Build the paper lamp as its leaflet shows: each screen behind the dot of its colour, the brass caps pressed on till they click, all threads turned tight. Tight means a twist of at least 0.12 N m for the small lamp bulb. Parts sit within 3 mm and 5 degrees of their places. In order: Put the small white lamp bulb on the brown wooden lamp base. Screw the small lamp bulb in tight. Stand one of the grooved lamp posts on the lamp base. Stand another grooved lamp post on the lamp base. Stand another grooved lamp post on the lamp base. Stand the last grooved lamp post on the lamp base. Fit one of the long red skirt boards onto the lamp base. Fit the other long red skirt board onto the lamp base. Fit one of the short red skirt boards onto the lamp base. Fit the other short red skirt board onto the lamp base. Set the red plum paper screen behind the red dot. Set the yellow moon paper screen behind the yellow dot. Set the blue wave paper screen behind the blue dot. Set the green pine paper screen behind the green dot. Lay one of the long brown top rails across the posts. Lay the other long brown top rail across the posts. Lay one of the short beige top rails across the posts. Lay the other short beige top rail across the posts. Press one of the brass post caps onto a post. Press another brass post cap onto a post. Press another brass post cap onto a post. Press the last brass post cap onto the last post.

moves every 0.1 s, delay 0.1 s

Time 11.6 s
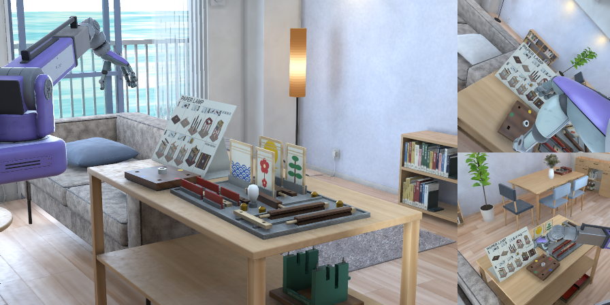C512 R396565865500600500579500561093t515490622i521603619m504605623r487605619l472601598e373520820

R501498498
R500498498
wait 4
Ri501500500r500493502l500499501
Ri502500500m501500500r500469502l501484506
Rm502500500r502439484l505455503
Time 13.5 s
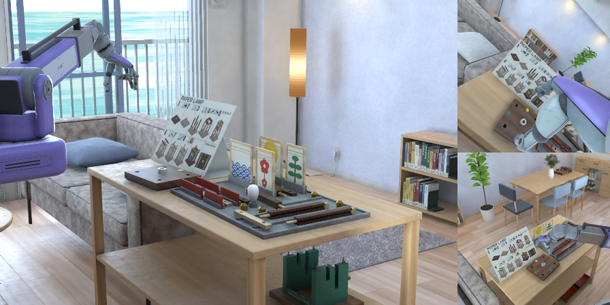C512 R402568860500600500579500561086t515497622i524598621m506599623r492531578l482533570e378522815

R540517465t500511500i500490501m500489500
R541518465t500510500i500491501m500489500
R542518464t500507500i500494500m500495500
R542518464t500506500i500495500m500495500
R542518464t500504500i500495500m500496500
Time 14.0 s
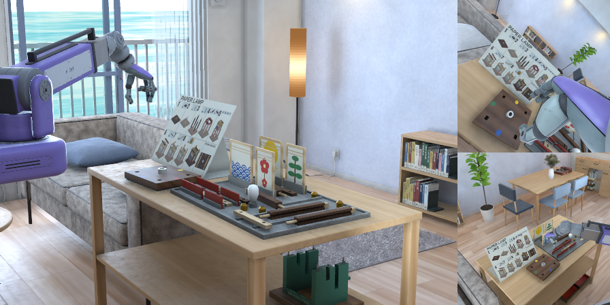C512 R421577844500600500579500561056t515512622i524584623m506582623r492531578l482533570e394530800

R542519463t500498500i500498500m500497500
R542518463t501510498i499491500m500491498r500500497l501499498
R542518463t500498500i500498500m500499500r500500499l501500500
R542518464t500501500l500500501
R542518464r500500501
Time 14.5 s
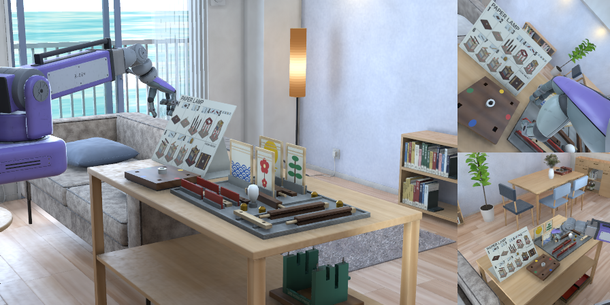C512 R442586827500600500579500561041t516519621i523576623m506575622r492531577l482532569e410538785

R541519464
R541518464
R541518464
R542518464
R542519464
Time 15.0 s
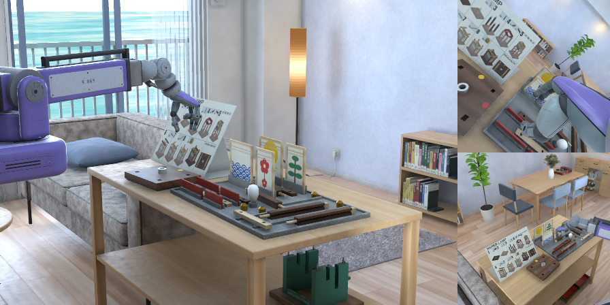C512 R462596810500600500579500561046t515517622i524578623m506578623r492531578l482532570e426546771

R542518464
R541518463
R541518464
R541519464
R541518464
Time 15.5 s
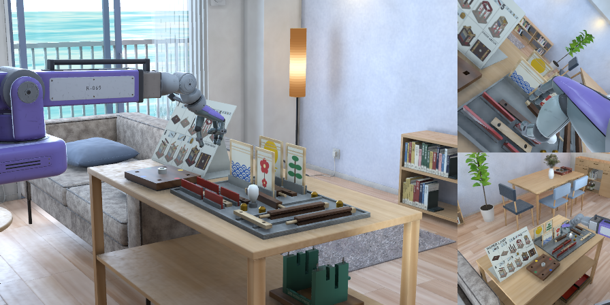C512 R483605792499600500579500561046t515517622i524578623m506578623r492531578l482532570e444554757

R541518464
R542518464
R541518465
R538519466
R534519470
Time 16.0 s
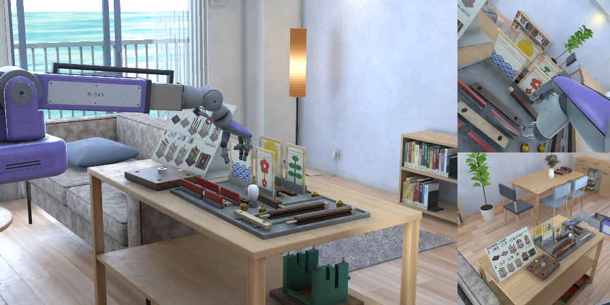C512 R504615775500600500579500561046t515517622i524578623m506578623r492531578l482532570e462562744

R528521475
R520522482
R512517489
R505509495
hold
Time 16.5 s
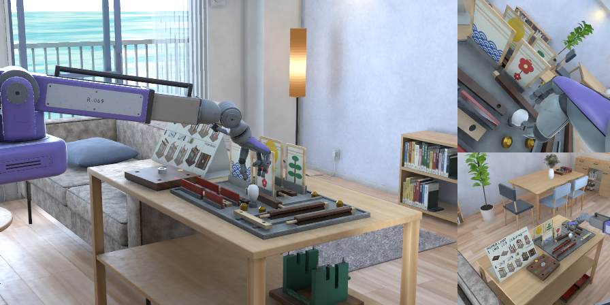C512 R516625765500600500579500561046t515517622i524578623m506578623r492531578l482532570e474570736

hold
hold
hold
hold
R499499500
hold
R499499500
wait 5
R498510500
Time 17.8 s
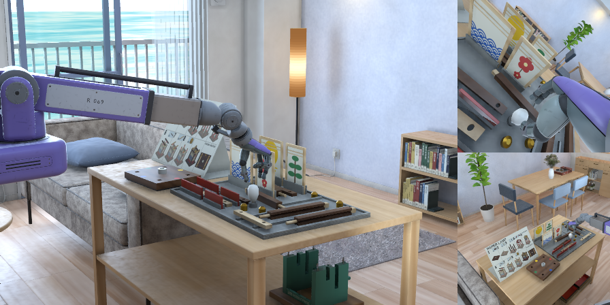C512 R517626765500600500579500561046t515517622i524578623m506578623r492531578l482532570e474571736

R497520499
R497526499
R498523499
R499515499
hold
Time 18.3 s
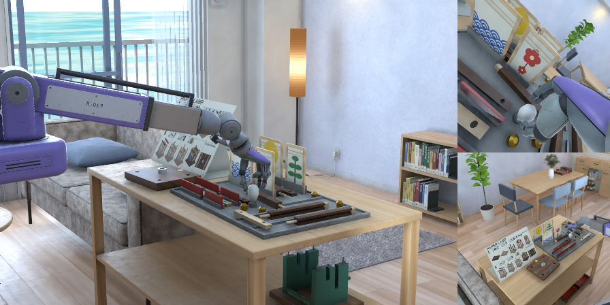C512 R516634765500600500579500561046t515517622i524578623m506578623r492531578l482532570e473578736

hold
Rt500502500i500498500m500498500
Rt500506500i500495500m500495500
Ri500495500m500495500
Ri500495500m500495500
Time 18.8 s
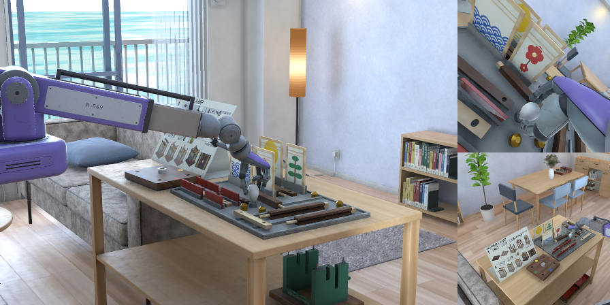C512 R516636765500600500579500561040t516520622i524575623m506575623r492531578l482532570e473580736

Rt499503500i500495500m500495500
Rt499503500i500495500m500495500
Rt500504500i500495500m500495500
Rt500499500i500495500m500499500
Rt500502500i500499500m500499500
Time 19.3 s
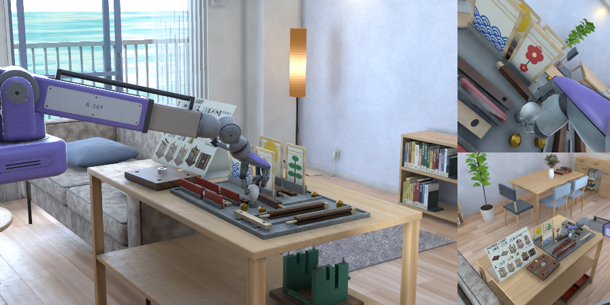C512 R516636765500600500579500561030t515523622i524568623m506569623r492531578l482532570e473580736

Rt501511497i499496499m500495498r500500498l501500499
Rt502521494i499492498m500490497r500499496l502499496
Rt502524491i498489497m500488495
Rt502523492r500499496l502499496
Ri498488497m500487495r500499496l502499496
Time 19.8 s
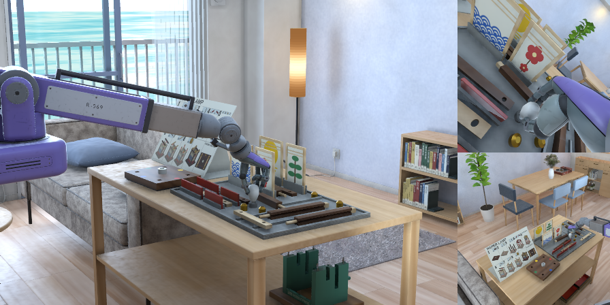C512 R516636765500600500579500561027t515525622i524568623m506568623r492530575l483531567e473580736

Rr500499496l501499496
Rr500499496l501499496
Rr500499496l501500497
Rr500499496l501500497
R499493500r500499496l500500498
R498482501501499500500r500499496
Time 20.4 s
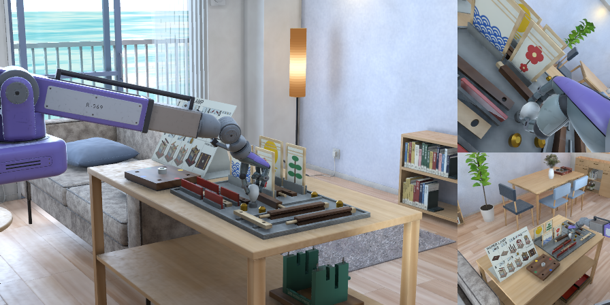C512 R516636765500600500579500561027t515525622i523568623m507568623r492529569l484530560e473580736

R496472504501497500500
R493466506500494500500r500500497l500501499
R489467511500490500500
R486470515500487500500
R483476519500484500500r500501498l501501500
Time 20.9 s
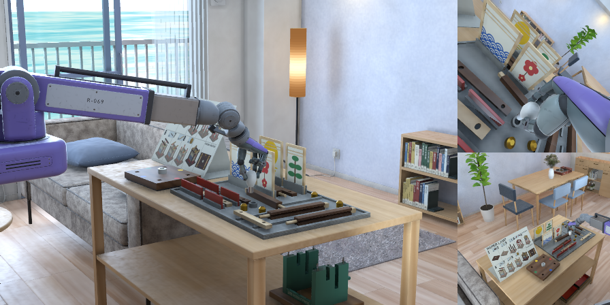C512 R513624767500600500574500567027t515525622i523568623m507568623r492528566l483530557e472569737

R480484522500482500500
R479491523500481500500
R478496524501480501500
R478498524501479501500
R478499524501479500500
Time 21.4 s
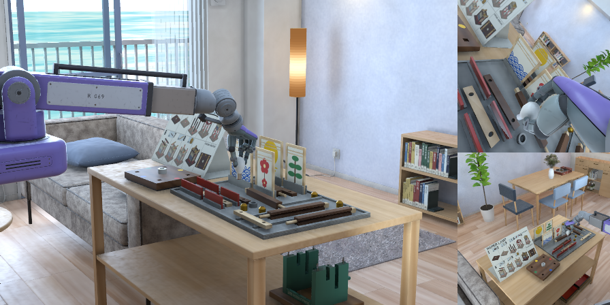C512 R504616778501600500551500586027t515525622i523568623m507568623r493529565l484531557e470563742

R478499524500480500500
R478500524500480500500
R478500524500479501500
R478499525501479501500
R478499524501480501500
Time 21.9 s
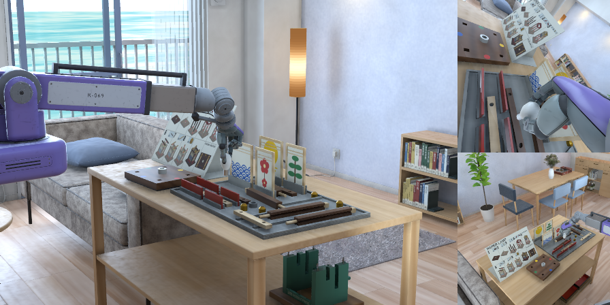C512 R493617790501600500518500598027t515525622i523568623m507568623r493529565l484531557e469563751

R478499524500480500500
R478499524500480500500
R478499524500480500500
R478500525501479501500
R478500525501479501500
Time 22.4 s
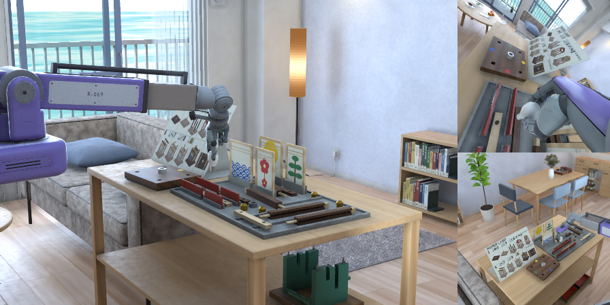C512 R482616802501600500484500599027t515525622i523568623m507568623r493529565l484531557e469563762

R478499524500480500500
R478499524500480500500
R478499524500480500500
R478500524500480501500
R478500524500480500500
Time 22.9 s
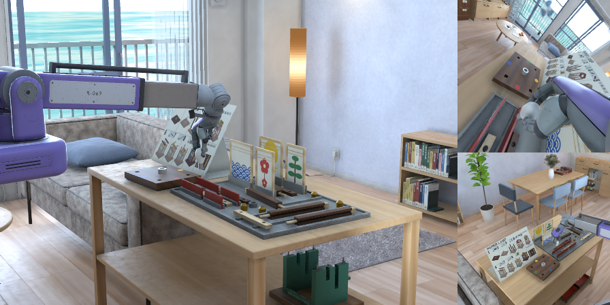C512 R471617815501600500451500587027t515525622i523568623m507568623r493529565l484531557e468564777

R478500524501480500500
R478499524501480500500
R478499524500480501500
R478499524500480500500
R478500523500480500500
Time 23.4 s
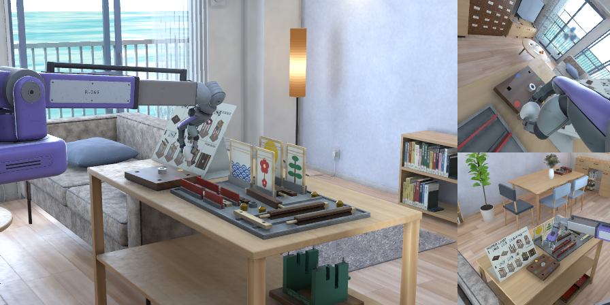C512 R460617827501600500424500565027t515525622i523568623m507568623r493529565l484531557e465564794

R477499523500479500500
R478499523500480501500
R477499523500480501500
R477499522500480501500
R477499522500480500500
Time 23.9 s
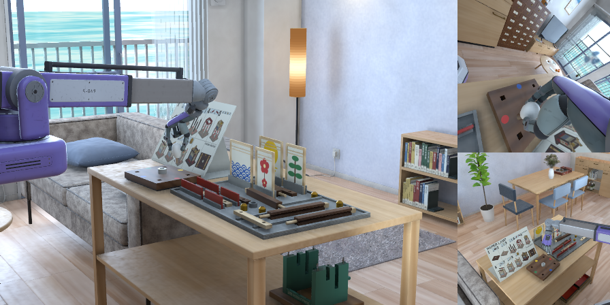C512 R449617839501600500407500536027t515525622i523568623m507568623r493529565l484531557e460564813

R478499522500480500500
R479501521500481501500
R482503518499483501500
R485508514500487501500
R489512510500491500500
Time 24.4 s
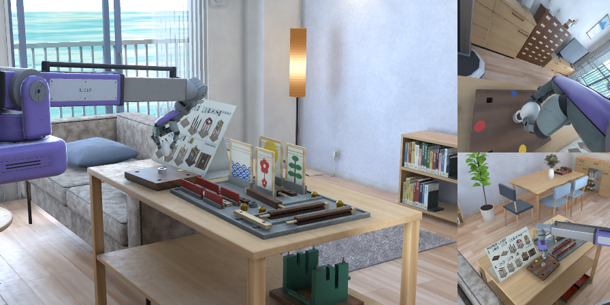C512 R439618850500600500400500504027t515525622i523568623m507568623r493529565l484531557e453565832

R494511505500495500500
hold
R499501499500499500500t501523493i500488498m499488496r499500498
hold
hold
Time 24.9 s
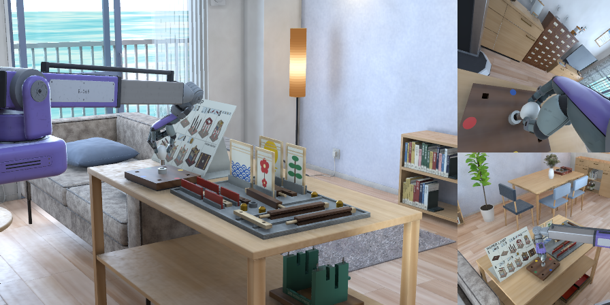C512 R436622853500600499400500494027t515525622i524567623m507568623r492529565l484531557e450569837

R500498499
hold
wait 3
R500499498
Rt503523492i497490497
hold
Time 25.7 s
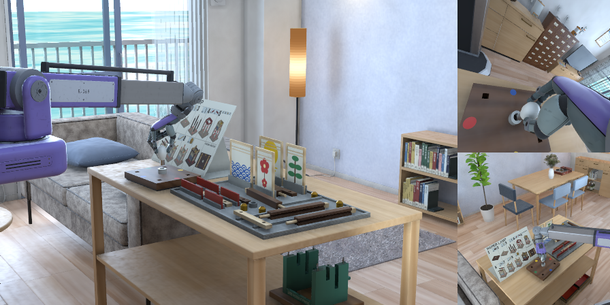C512 R436622853500600499400500494027t514525622i525567623m506568623r492529565l483531557e450569837

hold
hold
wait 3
R500499498
R499502497t504523492i499488497
R499504497
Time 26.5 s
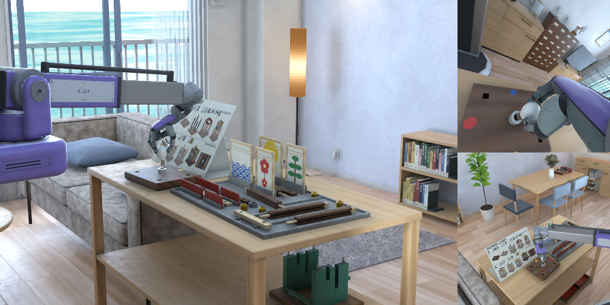C512 R436623852500600499400500494027t514525622i524567623m506568623r492529565l483531557e450569837

R499505497500500499500
R499504498
R499504498
R500504498
R500504498
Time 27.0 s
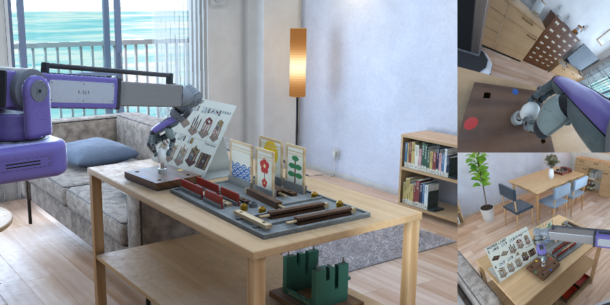C512 R436625852501600499400501494027t515525622i525567623m506568623r492529565l483531557e449571836

R500499499
hold
hold
hold
hold
hold
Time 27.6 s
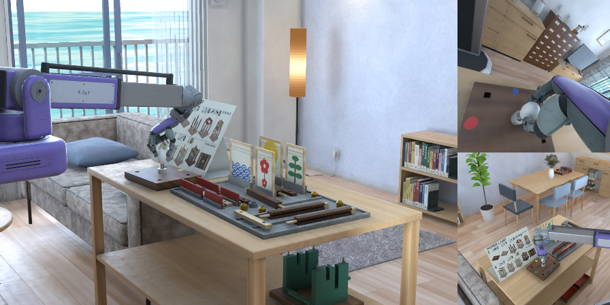C512 R436626852501600499400501494027t516525622i525567623m506568623r492529565l483531557e449572836

R500496498501500500500
R500493498
hold
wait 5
R499499499
R499500500
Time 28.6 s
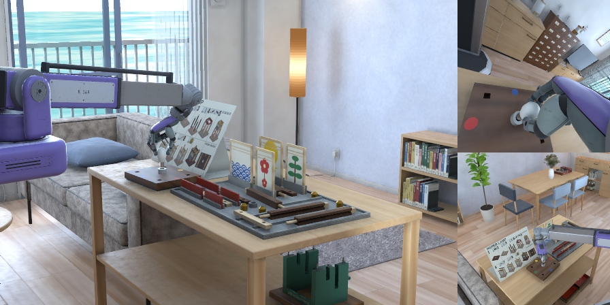C512 R436624852501600500400501494027t516525622i525567623m506568623r492529565l483531557e449570836

R499502500
R500503500
R500504499
R500504499
R500503498
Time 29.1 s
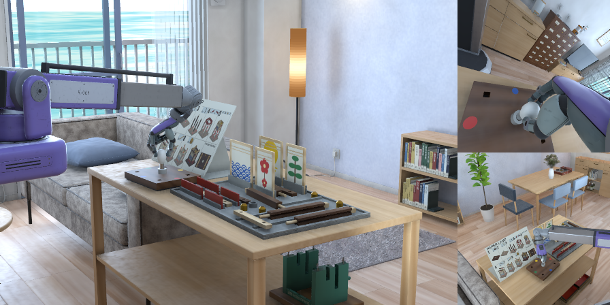C512 R435626852501600500400501494027t516525622i525567623m506568623r492529565l483531557e449572836

R500503499
R500502499
R500502499
R500502498
R499502498
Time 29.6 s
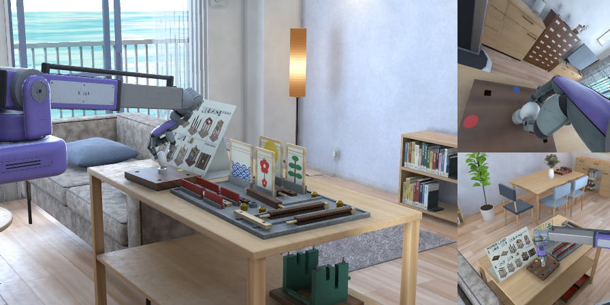C512 R436628852501600500400501494027t515525622i525567622m506567623r492529565l483531557e449574836

R500498499
R500498499
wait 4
R500499499500522500500
R500499499500545500500
R500499498501559500500
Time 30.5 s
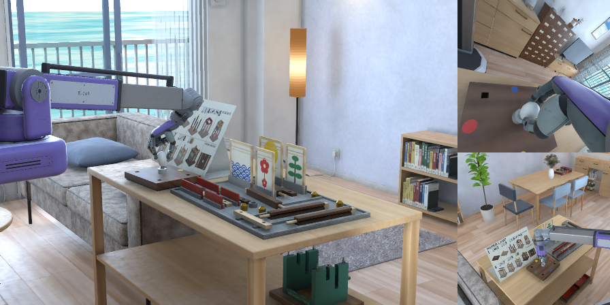C512 R436628852501600500401501511027t516525622i525567622m506567623r492529565l483531557e450574834

R501499498501561500500
R500499498501560500500
R500499498501560500500
R500499498501561500500
R500499498501561499500
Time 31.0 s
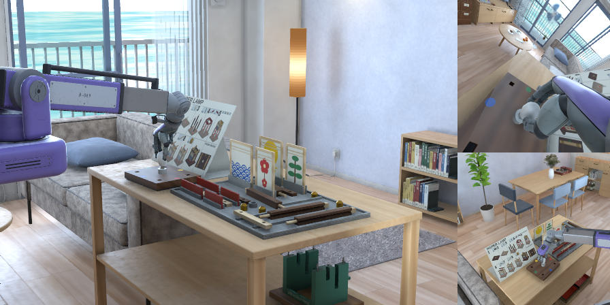C512 R436628852500600499457501590027t515525622i525567622m506568623r492529565l483531557e439573811

R500499497501558499500
R500499497500556499500
R500499497500554499500
R500499498500554499500
R499500498500556499500
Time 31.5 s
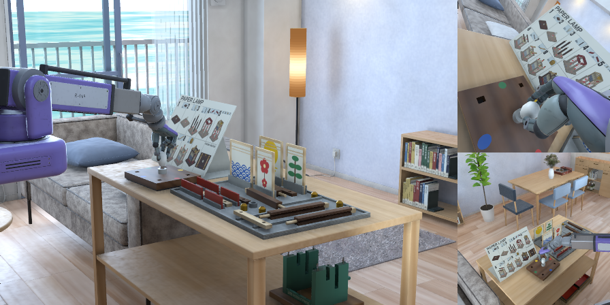C512 R436628852499600499550501587027t516526622i525568623m506568623r492529565l483531557e417573804

R499500498500559499500
R499499498499561498500
R500499498499561498500
R500499498499561499500
R500499498499561500500
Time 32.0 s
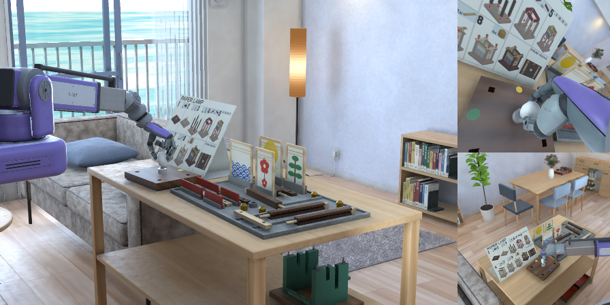C512 R436628852499600501600501506027t516526622i525568623m506568623r492529565l483531557e401573820

R499499498498561500500
R499499498498560500500t500523492i497487497
R499499499499560500500
R499499498499560501500t500522492m500490496
R500499498499546501500t500511497i499494499m500495498r500500499l500499500
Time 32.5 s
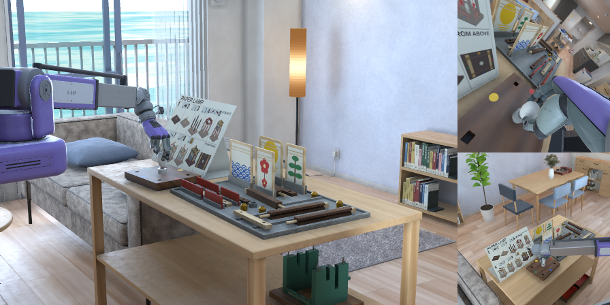C512 R436628852500600501557501418027t517526622i525568623m506567623r492529565l483531557e407574846

R500499498499524501500t501500500i501500500m500501500r500499500l501500500
Rt501500500i500501500r500500501l501500500
Rt501500500i500502500m500501500r500501500l500501500
Rm500501500r500501500
R500499499t500500499i500502500m500502500r500500499
Rt500496499i500505500m500506500r500500501l500500502
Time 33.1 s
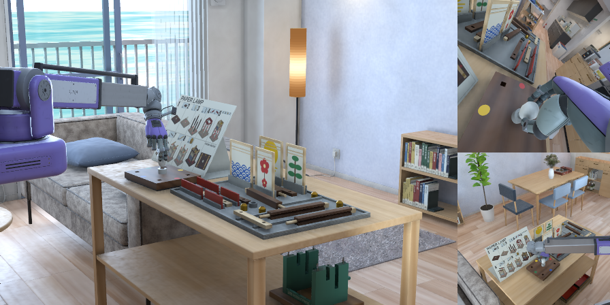C512 R436628852500600500529500404032t517522622i526569623m506569623r492529565l483532556e416574853

Rt499495499i499505500m500506500r499501505l500500504
Rt498497500r499501506l500500509
Ri499502500l500500510
R500499499500486500500t499501500i499501500r500501503
R500499499500465500500r500501503l499501504
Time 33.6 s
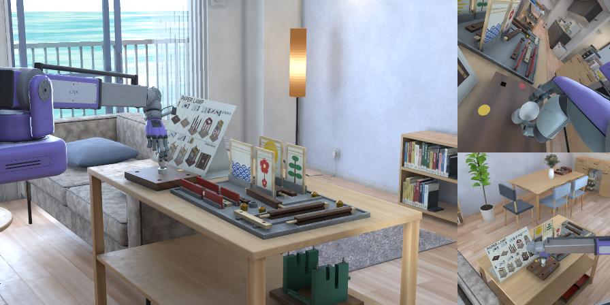C512 R436628852499600500531500405042t515518622i524575623m506575623r491530572l482531565e416574853

R499499498501449500500t500501500r500501503l500501502
R500498498501443499500r500501503l500501502
R500498498501442499500l500501502
R500499499501441499500r500500502
R500499499501441499500l500500502
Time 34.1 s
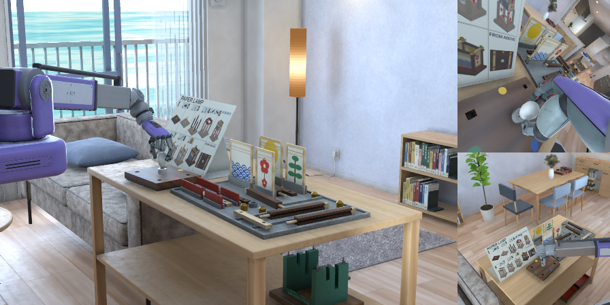C512 R436628852499600500592501461041t515519622i524575623m506575623r492532577l482532568e403574838

R500498499501442499500l501500502
R500498498501442500500
R500499499501441500500
R501499499502442500500
R501498499502443500500
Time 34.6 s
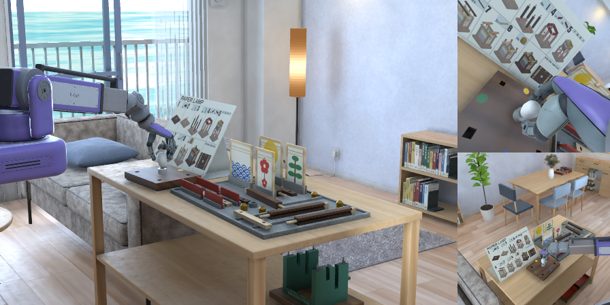C512 R436629852499600498583502555041t515519622i524575623m506575623r492531578l482532570e404573813

R501498498502445500500
R502498499502445500500
R502498499502445501500
R501498500501443501500
R500498500501442501500
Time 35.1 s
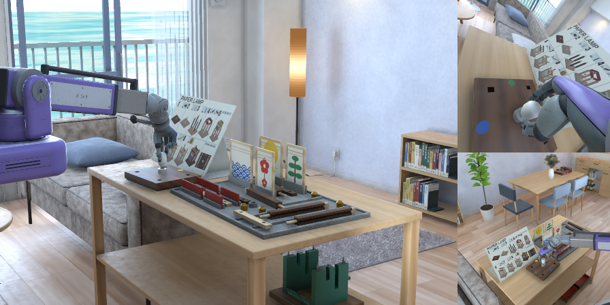C512 R436629852501600498505502600041t515519622i524575623m506575623r492531578l482532570e423573803

R500498500501441502500
R501498500501442502500
R501498500500442502500
R500498500500451502500
R501498499500471501500
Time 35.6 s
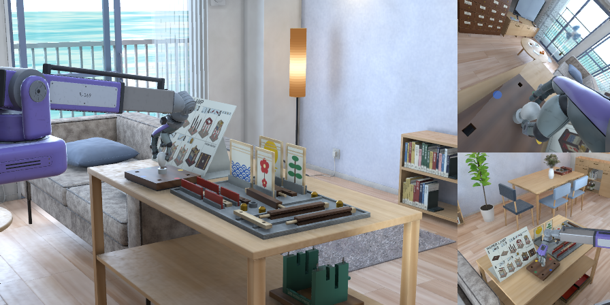C512 R436628852501600500420501560041t515519622i524575623m506575623r492531578l482532570e444574816

hold
hold
Rt500502500i500498500m500497500
Rt500504500i500496500m500495500
Rm500495500
Rt499504500i500497500m500495500
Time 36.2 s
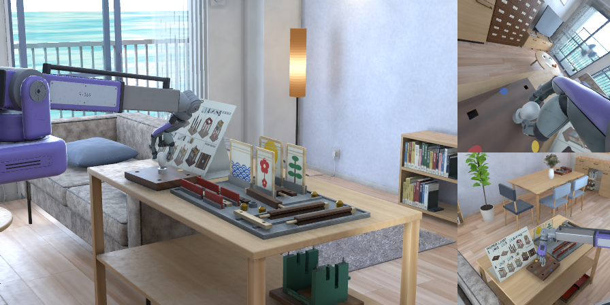C512 R436628852501600500411501546037t516521622i524573623m506573623r492531578l482532570e448574822

Rt499503500i500497500m500495500
Rt500504500i500497500m500498500
Rt500499500i500497500m500500499
Rt500501500i500500501m500498499
Rt500508498i499497499m500494498r500500498l500500499
Rt501518495i499493498m500490497r500499496l501499497
Rt502523492i499489497m500487496l501499496
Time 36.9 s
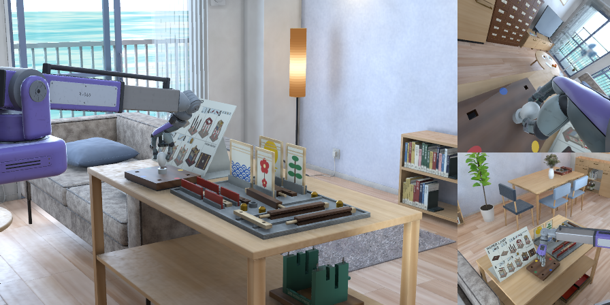C512 R436628852500600500411500546030t515524622i524570623m506569623r492531578l482532570e448574822

Ri499490498r500499496l502499496
R499499499500510500500r500499496l502500496
R499499499500530500500t502521493r500499496l501500496
R500499498500548500500r500499496l501499496
R500499498500556500500t502522493r500499496l500499496
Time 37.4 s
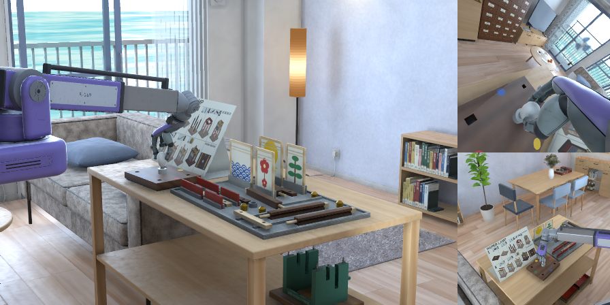C512 R436628852500600499420501560027t515525622i524568623m507568623r492530572l483531563e446574818

R500499498501558500500r500499496l501500496
R500499498501559499500r500499496
R500499498501559499500r500499496l500500498
R500499498500557499500
R500499498500556499500t502521493i498490498r500500497l500500499
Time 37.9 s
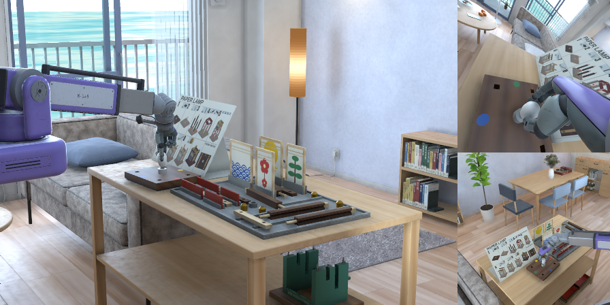C512 R436629852499600499504501600027t515526622i524568623m507568623r492528567l484531558e426573804

R499499498500555499500
R499499498500555499500
R500499498500556498500
R500499498499558498500m499486495r500501498
R500499498499559499500
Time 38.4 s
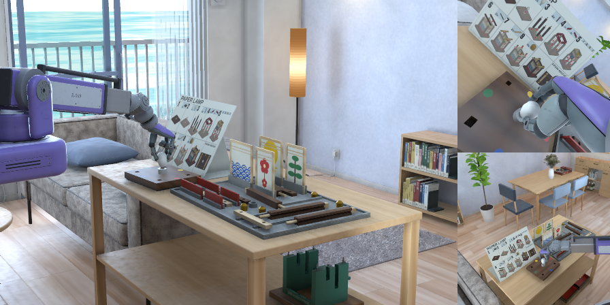C512 R436629852498600500583501556027t516526622i524569623m507569623r492528565l483531556e406573810

R500499498499559499500
R500499498499559499500
R499499498499558500500
R500499498499558500500t499521493m500488496
R500499498499558500500
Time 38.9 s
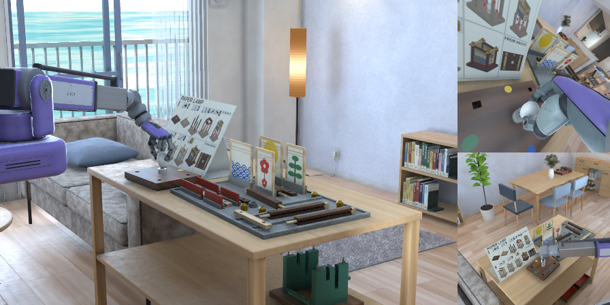C512 R436629852500600501592501461027t517526622i524569623m506568623r492529564l483531556e402574835

R499499498499558500500
R499499498499552501500
R499499498499531501500
hold
R499499498500502501500
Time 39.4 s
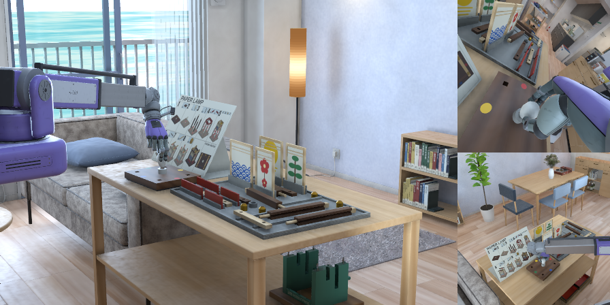C512 R436629852500600500531500405028t516525622i524568623m507568623r492529564l483531556e415574853

hold
hold
R500499499500500500500
Rt499522492m499489496
hold
